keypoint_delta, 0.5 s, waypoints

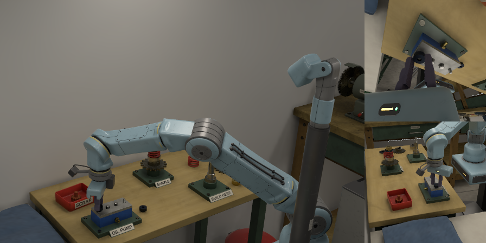R -199 945 1518, -1 100 -1, 12 1 99, 24. Base. Camera 1029, 2 40 92, 100 -6 0

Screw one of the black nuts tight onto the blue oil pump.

R505500499495500526505500473 B500500500
